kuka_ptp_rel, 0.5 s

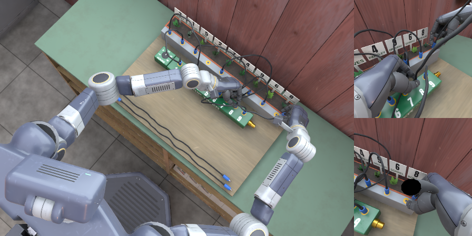R joints 40 71 -63 49 81 -53 2, 708 -272 110, 7 41 -91, 100 2 9, 8, tips 15 31 124, 15 63 126, 7 44 74, -10 40 66, -21 39 60. L joints 6 65 -66 51 74 -39 22, 647 -115 82, -11 -57 -82, -94 33 -10, 0, tips 18 -37 125, 16 -54 126, 7 -45 63, -11 -42 56, -22 -42 51. Torso joints 587. Base. Camera 170 -211 1363, 21 17 -96, 64 -77 1

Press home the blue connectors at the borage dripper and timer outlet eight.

R: PTP_REL {A1 -0.21, A2 0.07, A3 0.05, A4 -0.37, A5 0.09, A6 0.01, A7 -0.17}
R: GRIP(8.0)
L: PTP_REL {A1 -0.05, A2 -0.49, A3 0.18, A4 -0.53, A5 0.31, A6 0.33, A7 -0.95}
L: SET_thumb({thumb_x -0.2, thumb_y 4.6, thumb_z 1.0})
L: SET_index({index_x -0.1, index_y -3.0, index_z 1.6})
L: SET_middle({middle_x 0.1, middle_y 0.3, middle_z 2.1})
L: SET_ring({ring_x 0.2, ring_y 0.3, ring_z 1.9})
L: SET_little({little_x 0.6, little_y 0.5, little_z 1.5})
